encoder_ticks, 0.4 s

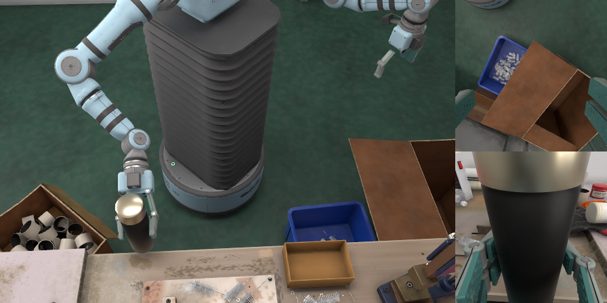R joints -34 64 96 -38 -47 119, 356 -630 122, 72 -65 -26, -67 -74 0, 60. L joints 69 0 45 0 -115 -11, 553 209 207, 0 0 -100, 20 98 0, 120. Torso joints 323. Camera 782 -798 1022, -38 44 -81, 74 67 1
1665,2775,3135,1613,1517,3397,60,2838,2046,2563,2050,743,1920,120,323

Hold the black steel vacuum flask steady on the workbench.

1643,2731,3253,1535,1584,3334,49,2854,2042,2545,2047,745,1718,120,323
